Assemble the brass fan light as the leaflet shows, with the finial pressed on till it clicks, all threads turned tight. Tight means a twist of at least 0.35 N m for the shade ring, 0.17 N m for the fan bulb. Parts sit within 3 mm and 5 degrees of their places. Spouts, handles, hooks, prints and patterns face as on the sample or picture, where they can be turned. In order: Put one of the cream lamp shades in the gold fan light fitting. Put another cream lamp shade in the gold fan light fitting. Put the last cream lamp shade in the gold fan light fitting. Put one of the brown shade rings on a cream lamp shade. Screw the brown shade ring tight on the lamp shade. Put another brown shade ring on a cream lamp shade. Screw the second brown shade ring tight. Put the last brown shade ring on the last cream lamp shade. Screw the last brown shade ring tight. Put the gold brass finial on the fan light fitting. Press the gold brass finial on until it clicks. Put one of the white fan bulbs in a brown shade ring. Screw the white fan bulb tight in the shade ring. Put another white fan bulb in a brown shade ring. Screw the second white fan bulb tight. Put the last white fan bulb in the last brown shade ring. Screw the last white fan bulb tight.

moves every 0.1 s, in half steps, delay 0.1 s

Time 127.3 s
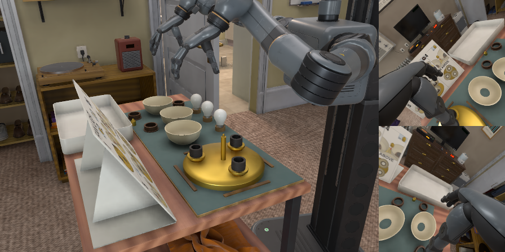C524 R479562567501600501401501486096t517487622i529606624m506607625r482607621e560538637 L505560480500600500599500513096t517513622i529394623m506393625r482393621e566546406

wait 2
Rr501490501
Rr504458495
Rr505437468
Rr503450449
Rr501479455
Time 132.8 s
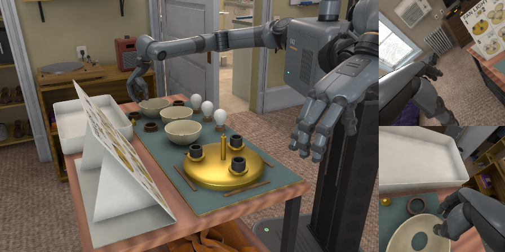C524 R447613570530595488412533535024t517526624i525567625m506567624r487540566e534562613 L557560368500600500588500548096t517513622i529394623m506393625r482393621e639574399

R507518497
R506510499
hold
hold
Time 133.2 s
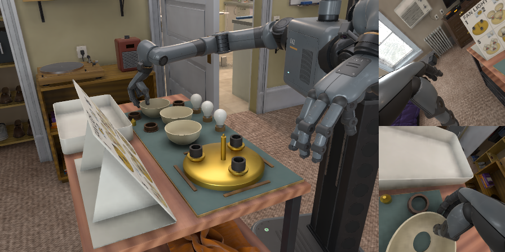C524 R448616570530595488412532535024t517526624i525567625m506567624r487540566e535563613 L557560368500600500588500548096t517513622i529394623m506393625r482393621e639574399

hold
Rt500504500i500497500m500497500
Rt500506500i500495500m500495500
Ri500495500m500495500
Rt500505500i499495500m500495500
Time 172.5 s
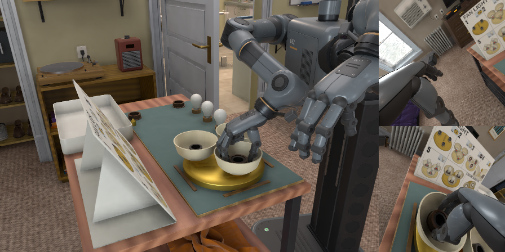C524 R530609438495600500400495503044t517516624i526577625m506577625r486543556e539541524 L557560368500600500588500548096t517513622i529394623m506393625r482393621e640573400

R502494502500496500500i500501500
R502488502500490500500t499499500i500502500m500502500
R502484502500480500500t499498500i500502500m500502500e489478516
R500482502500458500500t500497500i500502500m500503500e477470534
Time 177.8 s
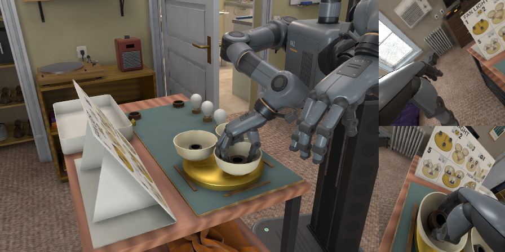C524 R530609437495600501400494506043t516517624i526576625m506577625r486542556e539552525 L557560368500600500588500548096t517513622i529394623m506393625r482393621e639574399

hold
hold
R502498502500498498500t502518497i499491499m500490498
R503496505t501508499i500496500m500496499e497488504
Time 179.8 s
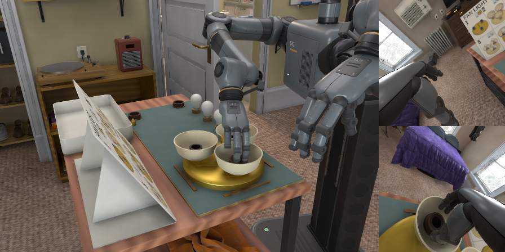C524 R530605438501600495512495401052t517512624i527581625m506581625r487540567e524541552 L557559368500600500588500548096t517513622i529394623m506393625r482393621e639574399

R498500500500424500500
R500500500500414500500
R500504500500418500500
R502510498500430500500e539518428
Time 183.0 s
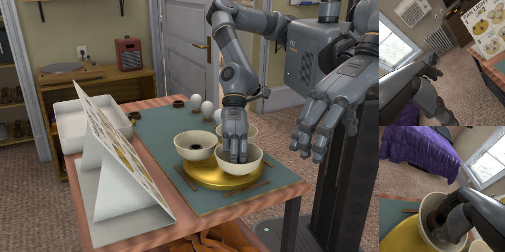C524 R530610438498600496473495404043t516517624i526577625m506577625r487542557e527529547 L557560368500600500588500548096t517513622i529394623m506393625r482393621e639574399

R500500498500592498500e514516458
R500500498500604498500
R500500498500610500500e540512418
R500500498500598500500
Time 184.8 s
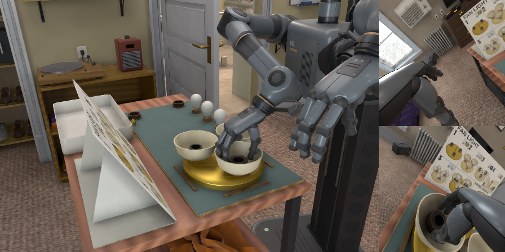C524 R531607438495600499404495474051t516513624i527580625m506580625r487542557e535532531 L557560368500600500588500548096t517513622i529394623m506393625r482393621e639574399

R499488504500418500500r500499505e462486570
R499498504500406500500t500501500r500499505e463494574
R500502502500400498500r500499505
R498500502500404498500r500499505e479496553
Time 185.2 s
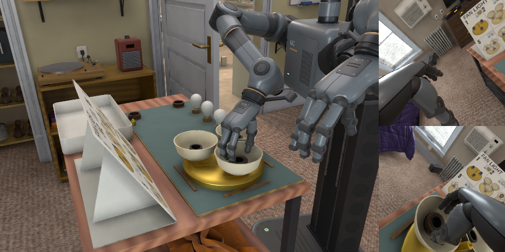C524 R531605438496600497437495423053t516512624i527581625m506581625r487541562e528530545 L557560368500600500588500548096t517513622i529394623m506393625r482393621e639574399

R498500502498420500500e497476526
R498500500498436500500
R498498500500444500500
R498498500500448500500
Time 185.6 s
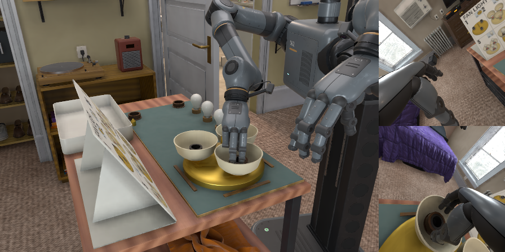C524 R530605438499600495488495401052t516512624i527581625m506581625r487540566e529525548 L557560368500600500588500548096t517513622i529394623m506393625r482393621e639574399

R498498500498448500500e487536502
R500500500500446500500
R500502502500446500500
R500502502500436500500
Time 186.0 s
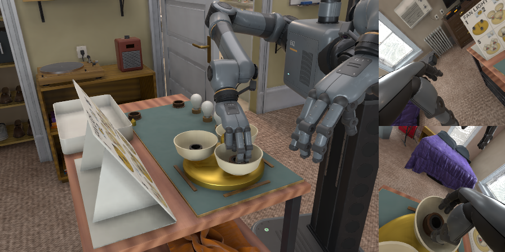C524 R530605438501600495526495404052t516513624i527581625m506581625r487540566e525537549 L557559368500600500588500548096t517513622i529394623m506393625r482393621e639574399

R500500500500418500500e511580453
R500504498500416500500
R500510498500428502500
R500518500500450502500
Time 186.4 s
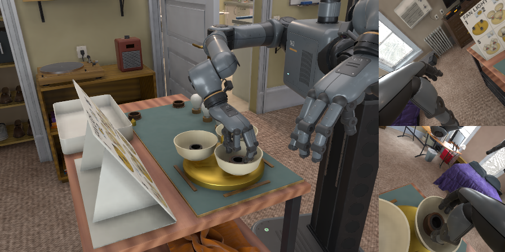C524 R530606438505600496573494432052t516513624i527581625m506581625r487540566e530551537 L557560368500600500588500548096t517513622i529394623m506393625r482393621e639574399

R502522502502474500500e523506466
R500520502e512498482
R500510502500498502500
R500502500
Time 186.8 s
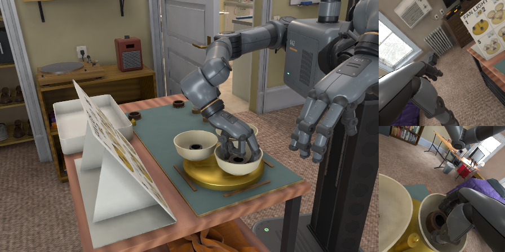C524 R531610438505600497584494446052t516512624i527581625m506581625r487540566e533552532 L557560368500600500588500548096t517513622i529394623m506393625r482393621e639574399

hold
hold
hold
Re500516500
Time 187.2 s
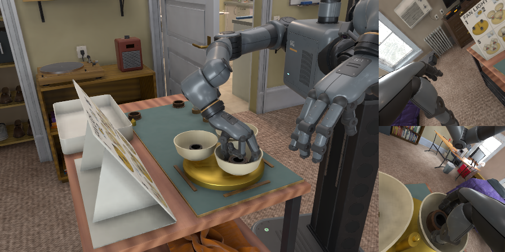C524 R531610438504600497584495446052t516512624i527581625m506581625r487540566e533552533 L557560368500600500588500548096t517513622i529394623m506393625r482393621e639574399

Re500526500
Rt500505500i499495500m500494500
R500500500500504500500t501511500i499489500m500489500
R500498500500506500500t501503500i500499500m500499500
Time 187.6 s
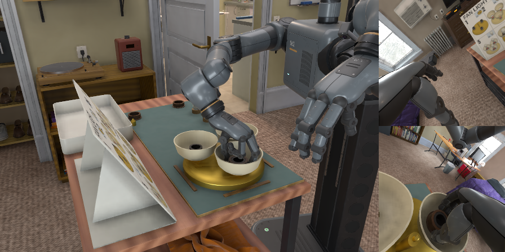C524 R530610438504600497584495445046t516515624i526577625m506576625r487540566e532555533 L557560368500600500588500548096t517513622i529394623m506393625r482393621e639574399

R500500502500508500500t501509499i500500499m500499499r500500498
R500500502500520500500t502517498i500496499m500496498r500500497
R500500500500538500500t502519497i499492499m500493498r500500497
R500498500500558500500t502521496i499489498m500490497r500500497
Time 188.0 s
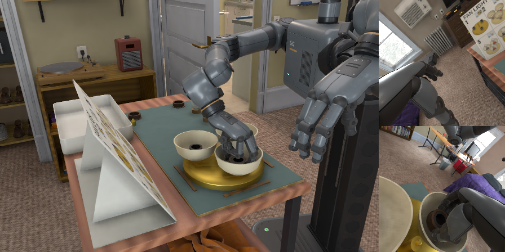C524 R530610438504600497574495433044t517517624i526578625m506577624r487540564e529555539 L556560368500600500588500548096t517513622i529394623m506393625r482393621e639574399

R500498500500574500500m500489497r500500497
R500498500500580500500r500500497
R502498500498574500500r500500497
R502496500498568500500i499489499m500490498e499422518
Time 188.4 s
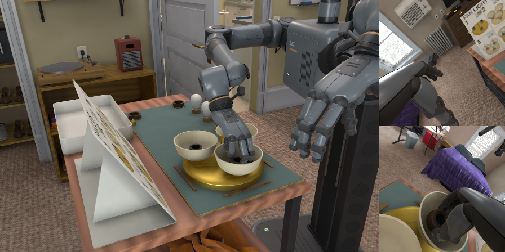C524 R530610438500600496528496404043t517517624i526577624m506576624r487540560e524545550 L557560368500600500588500548096t517513622i529394623m506393625r482393621e639574399

R502496500498564498500r500501498
R502496500498564498500
R502494498500568498500
R500492498498574500500r500501499e502510488
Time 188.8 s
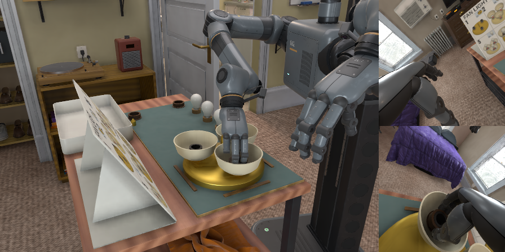C524 R530610438499600496481496402043t516517624i526577625m506577625r487541558e525537551 L557560368500600500588500548096t517513622i529394623m506393625r482393621e639574399

R501492496498584500500e507512473
R501490494498598500500e518508449
R501490494500606500500e531506427
R501490496500610500500r500501499e541508416
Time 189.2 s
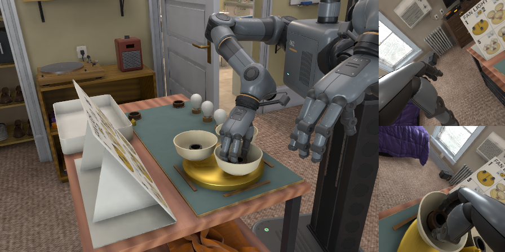C524 R530610438497600497423495436043t516517624i526577625m506576625r487542557e528540541 L556560368500600500588500548096t517513622i529394623m506393625r482393621e639574399

R502490498500596500500e544508421
R502492498500570502500e541494439
R502492500502542500500e530484461
R502492502502518500500e516486483
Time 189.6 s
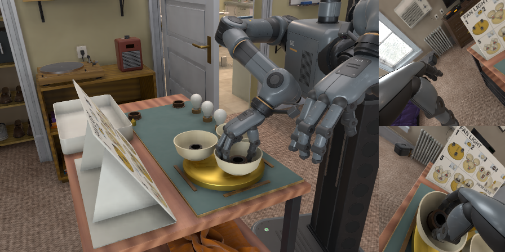C524 R530609438495600499401495484043t516517624i526577625m506576625r486543556e536539528 L557560368500600500588500548096t517513622i529394623m506393625r482393621e639574399

Re505494495
hold
hold
R502498502t502514498i499493499m500493498
R502502502500498500500t500503500i500498500m500498500
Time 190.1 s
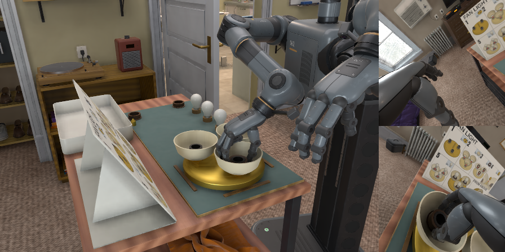C524 R530609438495600500401495486043t516517624i526577625m506576625r486543556e537539528 L556560368500600500588500548096t517513622i529394623m506393625r482393621e639574399

Rt500499500i500501500m500501500
R501494504500496500500t500499500i500502500m500502500
R501490504500490500500t500499500i500502500m500502500
R502484502500482500500t500498500i500502500m500503500
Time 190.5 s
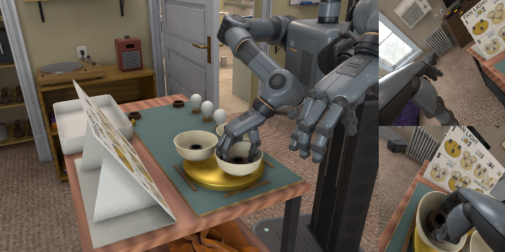C524 R530609438495600499402495483048t516515624i526579625m506578625r486543556e536538529 L557560368500600500588500548096t517513622i529394623m506393625r482393621e639574399

R500482500500460500500t500497500i500503500m500503500e479480537
R500484500500436500500i500501500r500498504e469478555
R500490502500416500500r500497506e464482570
R499496504500406498500t501500500r500498507e463496576
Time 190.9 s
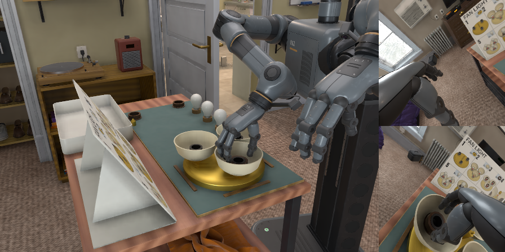C524 R531605438495600498414495450053t516512624i527581625m506581625r487541559e530534539 L557560368500600500588500548096t517513622i529394623m506393625r482393621e639574399

R499500504500400498500r500500506e470496570
R500500502498402500500r500500504
R500502502498416500500
R500502502500432500500r500500501e504468509
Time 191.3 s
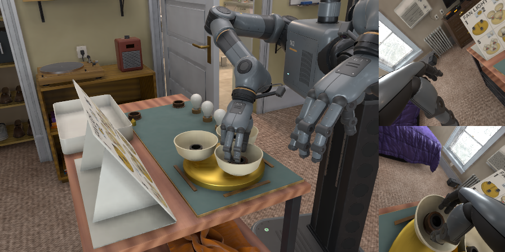C524 R530605438498600496467495406053t517512624i527581625m506581625r487540566e526533550 L557560368500600500588500548096t517513622i529394623m506393625r482393621e639574399

R498498500500442500500
R498496498500444500500
R498500498500442500500
R498502500500442500500e488566498
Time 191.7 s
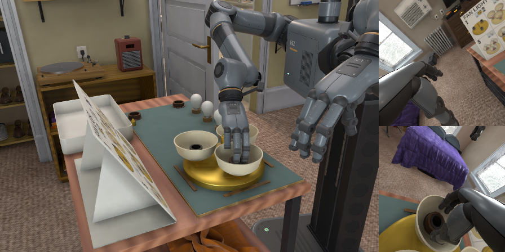C524 R530605438500600495510495401053t517512624i527581625m506581625r487540566e526533549 L557560368500600500588500548096t517513622i529394623m506393625r482393621e639574399

R500502502500438500500
R502500502500424500500
R500500500500416500500
R500506500500424500500e532544429
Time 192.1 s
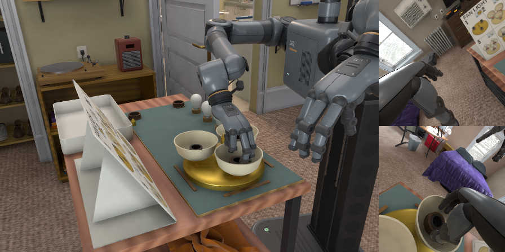C524 R530605438503600496557495418053t517512624i527581625m506581625r487540566e527550543 L557559368500600500588500548096t517513622i529394623m506393625r482393621e639574399

R500514500500438500500
R502520500500462500500
R502524500502484500500e517502475
R498514502502496502500
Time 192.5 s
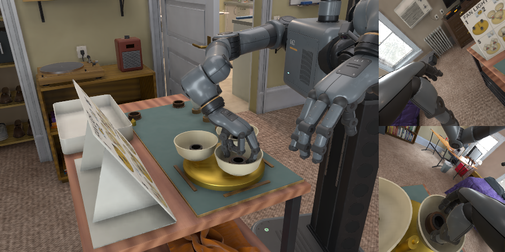C524 R531609438505600497583494445053t517512624i527581625m506581625r487540566e533553533 L557560368500600500588500548096t517513622i529394623m506393625r482393621e639574399

hold
hold
hold
hold
Re500516502
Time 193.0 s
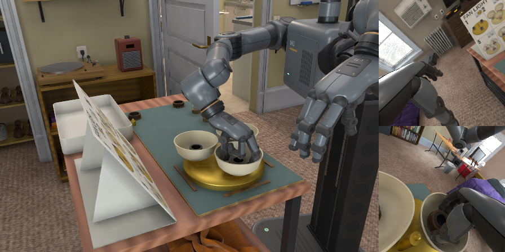C524 R530610438504600498584495446053t517512624i527581625m506581625r487540566e533553532 L557560368500600500588500548096t517513622i529394623m506393625r482393621e639574399

Re501528506
Rt500505500i500495500m500494500
R500500498500504500500t500511500i499489500m500489500
R500500498500506500500t500503499i500499499m500498499
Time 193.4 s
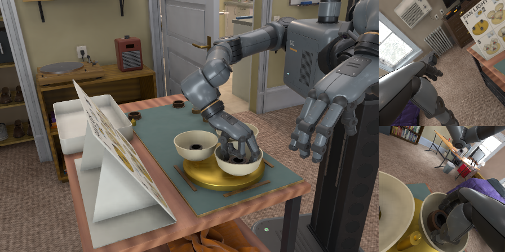C524 R530610438504600497584495446047t517514624i526578625m506579625r487540566e533556533 L557560368500600500588500548096t517513622i529394623m506393625r482393621e639574399

R500500500500508500500t500507498i500499499m500498498r500500498
R498502500500520500500t501516497i500496499m500495498r500500497
R498500500500538500500t501519497i500493499m500492498r500500497
R500498500500558500500t501517497r500500497
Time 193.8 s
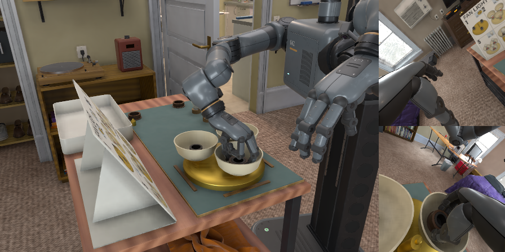C524 R530610438504600497577495436044t517517623i526577624m506578624r487540564e530556538 L557560368500600500588500548096t517513622i529394623m506393625r482393621e639574399

R500498500498574502500t501519497i499490499m500488498r500500497
R498498500498580502500r500500497
R498498500498576500500r500500497e484438540
R500498500498568498500e496424520
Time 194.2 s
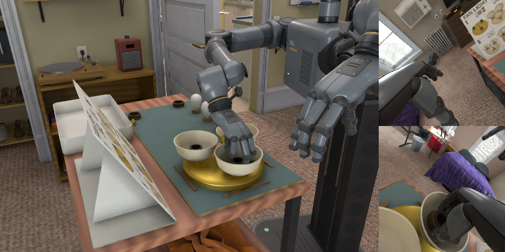C524 R530610438501600496534496406043t517517623i526577625m506578625r487540560e524548550 L557560368500600500588500548096t517513622i529394623m506393625r482393621e639574399

R500498502500564498500m500489497r500501498
R500498502500566498500
R502498502500572498500
R502498502498578500500r500501498
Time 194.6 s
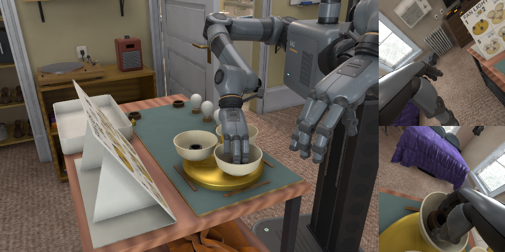C524 R530610438499600496486496401043t517517624i526577625m506578625r487541558e524540551 L557560368500600500588500548096t517513622i529394623m506393625r482393621e639574399

R500500500500590500500
R500500498500602500500e519516445
R500498498500608500500
R498498498500610500500e541512416
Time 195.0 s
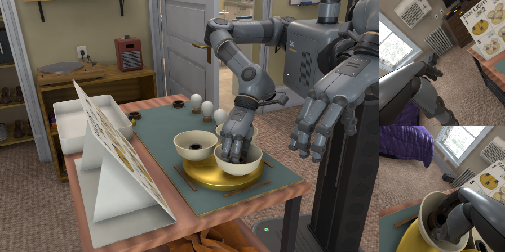C524 R530610438497600496427495432043t517517624i526576625m506578625r486542556e528544541 L557559368500600500588500548096t517513622i529394623m506393625r482393621e639574399

R500498500502592500500
R502498502502566500500e541486439
R502498502502536500500
R502498502502514500500
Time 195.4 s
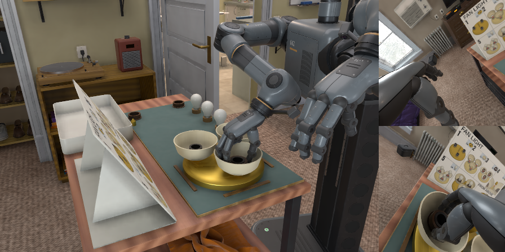C524 R530610437495600498402495483043t517517624i526576625m506577625r486542556e535543529 L557560368500600500588500548096t517513622i529394623m506393625r482393621e639574399

hold
hold
Rt502518497i499492499m500490498r500501500e502486498
R502498502500498500500t501508499i500496499m500496499
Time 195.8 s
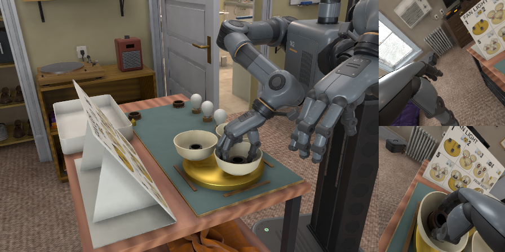C524 R530610437495600499401495486043t517517624i526576625m506577625r486542556e536542528 L556560368500600500588500548096t517513622i529394623m506393625r482393621e639574399

Rt500499500i500501500m500501500r500499500
R502496502500496500500r500499500e500490502
R502488502500490500500t499498500i500501500m500501500
R502482500500480500500t500498500i500501500m500502500
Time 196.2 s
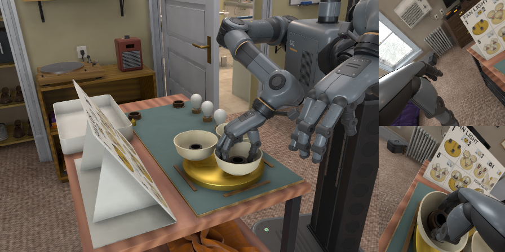C524 R530610438495600499402495484047t517515624i526578625m506579625r487542556e535540529 L557560368500600500588500548096t517513622i529394623m506393625r482393621e639574399

R502480500500458500500t500497500i500503500m500503500
R500482502500436500500m500501500r500499503
R497490504500418500500r500499505e462488570
R498496502500406500500r500499505e465490573
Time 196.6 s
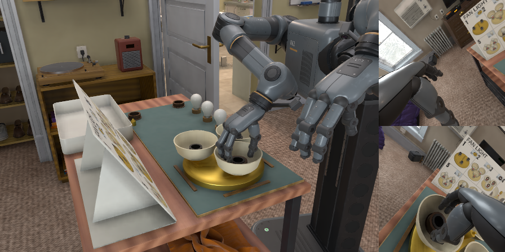C524 R531606438495600498414495450052t517512624i527581625m506581625r487541558e529537539 L557560368500600500588500548096t517513622i529394623m506393625r482393621e639574399

R500500502500400500500r500499506
R500500502500402500500r500499505e481490553
R500500502498416500500r500500504
R498498500498428498500
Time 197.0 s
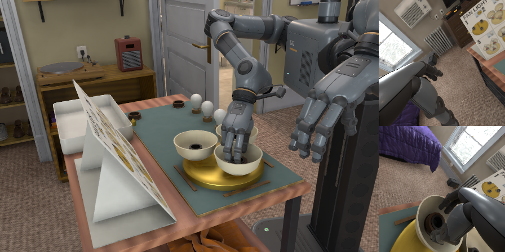C524 R531606438497600496467495406052t517512624i527581625m506581625r487540565e525535550 L557560368500600500588500548096t517513622i529394623m506393625r482393621e639574399

R498500500500436498500
R496498499500438500500
R498498500500438502500e495536493
R500500500500438500500
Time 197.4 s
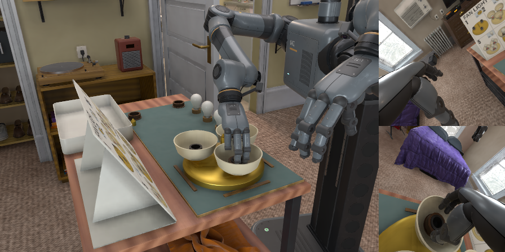C524 R530606438500600495514495401052t517512624i527581625m506581625r487540566e525536550 L557560368500600500588500548096t517513622i529394623m506393625r482393621e639574399

R500500500500430500500
R500502500500418500500
R500504500500418500500
R502512500500428500500e539528428
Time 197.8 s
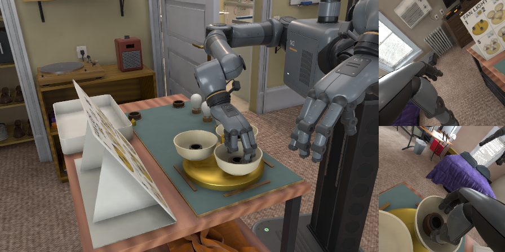C524 R530606438503600496563495423052t517512624i527581625m506581625r487540566e528552541 L557559368500600500588500548096t517513622i529394623m506393625r482393621e639574399

R502518500500450500500e534504439
R502522500500474502500e521496465
R500518502e507500483
Rt500501500e504498493
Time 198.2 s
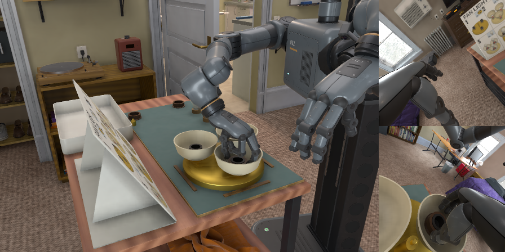C524 R531609438505600497584494446053t517511624i527581625m506581625r487540566e533552532 L557560368500600500588500548096t517513622i529394623m506393625r482393621e639574399

R498502500500500500500
hold
R500500500
hold
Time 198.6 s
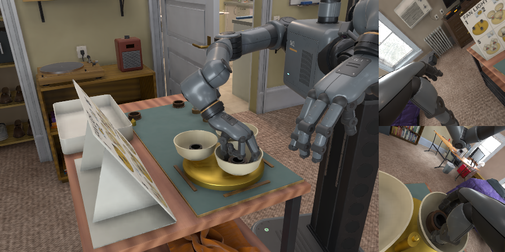C524 R530610438505600497584494446053t517512624i527581625m506581625r487540566e533552532 L557560368500600500588500548096t517513622i529394623m506393625r482393621e639574399

Re500516502
Re500526500
Rt500505500i499495500m500494500
R500500500500504500500t500511500i499489500m500489500
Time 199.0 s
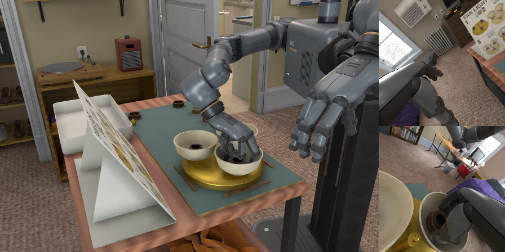C524 R530610438505600497584494446052t517512624i527581625m506580625r487540566e533556533 L557560368500600500588500548096t517513622i529394623m506393625r482393621e639574399

R500500502500506500500t500503500i500499500m500499500
R502500502500508500500t501508499i500500499m500500499r500500498
R500500500502518500500t502516498i500496499m500496498r500500497
R500500500502538500500t502519497i499493499m500493497
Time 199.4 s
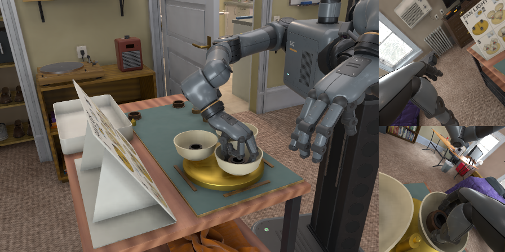C524 R530610438504600497581495441046t516515624i526578625m506577625r487540565e531556535 L557560368500600500588500548096t517513622i529394623m506393625r482393621e639574399

R502500500500558502500t502521496i499489498m500490497r500500497
R502498500498574502500m500490497r500500497
R502498500498580500500m500490498
R502498500498574498500i499490499r500500497
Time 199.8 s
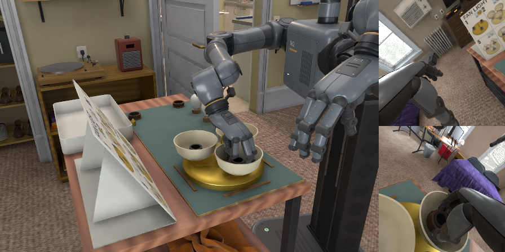C524 R530610438501600496547496412043t516516624i526577624m506576624r487540561e525549548 L557559368500600500588500548096t517513622i529394623m506393625r482393621e639574399

R502496500498568498500e498422520
R502496500498564498500
R502496500500564498500t503520496r500501498
R502494500500570500500
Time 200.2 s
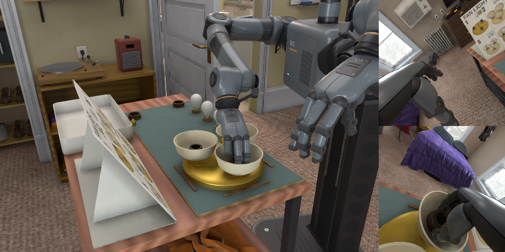C524 R530610438500600495499495400043t516517624i526577625m506576624r487541559e525537551 L557560368500600500588500548096t517513622i529394623m506393625r482393621e639574399

R500492498498578500500
R501492496498588500500i499489498r500501499e508516471
R499490494500600500500e521504443
R499490494500608500500e533502423
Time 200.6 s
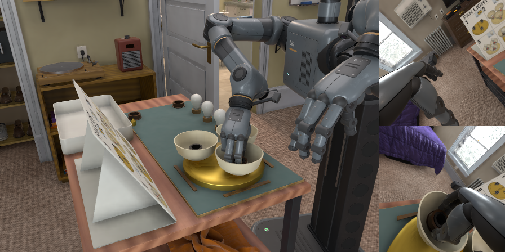C524 R530610438498600496443496418043t516516624i526577625m506576624r487542557e527540545 L556559368500600500588500548096t517513622i529394623m506393625r482393621e639574399

R501490494500610502500
R503490496500594502500
R502490500502568500500e540492441
R502492500502538500500e530476463
